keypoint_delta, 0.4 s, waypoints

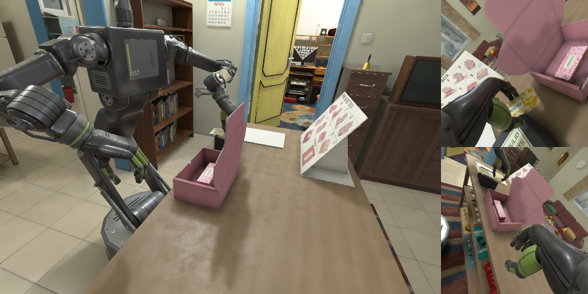R -213 314 438, 8 100 4, 89 -9 45, 31, tips 15 23 124, 21 70 125, 4 70 125, -13 70 121, -27 72 109. L 63 353 838, 11 99 -4, -71 10 69, 40, tips 16 -19 124, 24 -74 125, 7 -74 125, -10 -43 56, -22 -42 51. Base. Camera 1240, 2 45 89, 100 -5 0

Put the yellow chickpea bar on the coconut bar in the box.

R500500500504500502496500498t500500500i500500500m500499500l500499500 L438502349495498488493504537t501487498i499506499m500507499r500500500l501500500 B500500500
